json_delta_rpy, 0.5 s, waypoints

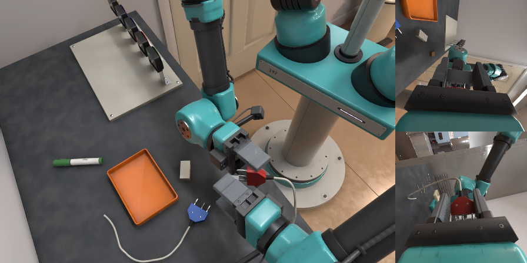R 588 60 189, 11 98 19, -8 -18 98, 47. L 666 42 193, -10 -98 -17, -8 -16 98, 50. Camera 810 152 720, -34 -39 -86, -67 74 -7

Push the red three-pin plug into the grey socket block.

{"right": {"position": {"x": 12.8, "y": 18.9, "z": 7.1}, "rotation": {"roll": 0.4, "pitch": -0.2, "yaw": 0.1}, "grip": 0.40}, "left": {"position": {"x": -0.1, "y": 0.1, "z": 0.1}, "grip": 0.42}}
